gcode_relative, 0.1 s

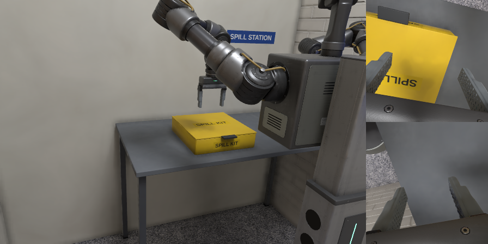R 433 -248 992, 0 0 -100, 100 4 0, 60. L 405 237 1029, 0 0 -100, -3 100 0, 95. Base. Camera -639 727 1340, 89 -31 -33, -31 -95 4

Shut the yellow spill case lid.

T2 G91 G1 X0.1 Y1.3 Z1.4
